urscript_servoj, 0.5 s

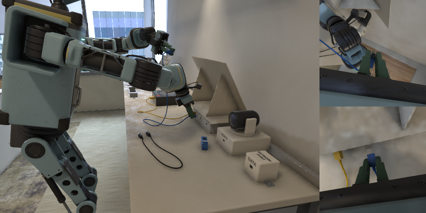R joints 86 21 -89 74 -125 69 -115, 611 -125 59, 37 -3 -93, -10 -100 0, 15. L joints 98 31 -75 103 80 -37 -77, 526 -52 371, 36 -84 -41, 24 -34 91, 12. Torso joints 489. Base. Camera 199 -992 417, 26 91 -31, 96 -28 -1
servoj([1.5096, 0.3718, -1.5620, 1.2967, -2.1782, 1.2119, -2.0035]) # right
rq_move(220) # right
servoj([1.7149, 0.5354, -1.3028, 1.8028, 1.4005, -0.6525, -1.3485]) # left
rq_move(227) # left
set_torso([0.489])
set_base([0.000, 0.000, 0.0000])

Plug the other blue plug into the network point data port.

servoj([1.4810, 0.3240, -1.5738, 1.2386, -2.2068, 1.1689, -1.9948]) # right
rq_move(255) # right
servoj([1.7145, 0.5355, -1.3025, 1.8028, 1.4013, -0.6518, -1.3494]) # left
rq_move(255) # left
set_base([0.000, 0.000, -0.0001])
